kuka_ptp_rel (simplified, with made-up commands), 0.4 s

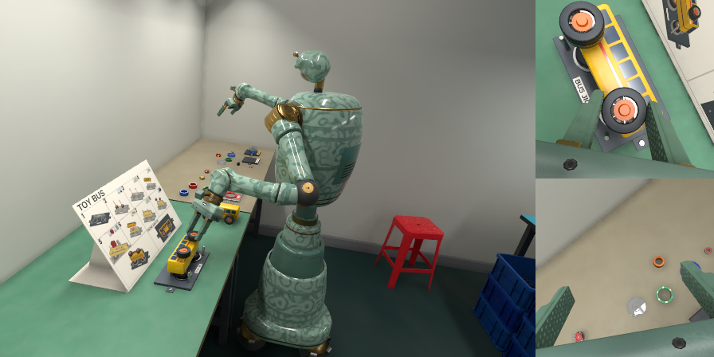R joints 83 13 -58 49 67 -80 -130, 749 -171 327, 64 3 -76, 4 -100 0, 110. L joints -47 16 55 125 48 -92 -95, 81 619 111, 5 53 -84, 100 -9 0, 43. Torso joints 395. Base. Camera -652 1249 720, 54 -75 -37, -78 -62 12

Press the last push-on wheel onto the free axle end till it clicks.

R: PTP_REL {A1 0.06, A2 -0.08, A3 -0.01, A4 -0.08, A5 0.00, A6 -0.03, A7 0.01}
L: PTP_REL {A1 0.24, A2 -0.10, A3 -0.64, A4 -0.73, A5 -0.92, A6 0.97, A7 -0.30}
L: GRIP(33.6)
